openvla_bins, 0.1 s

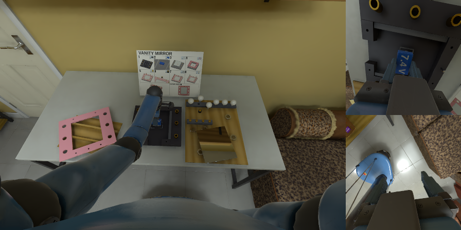R 511 493 595, 0 54 84, 90 37 -24, 94. L -102 33 948, -6 62 78, 4 -78 62, 37. Base. Camera 884, 0 -54 -84

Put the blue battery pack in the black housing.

128 128 128 128 128 128 255 128 128 128 128 128 128 75 128 128 128
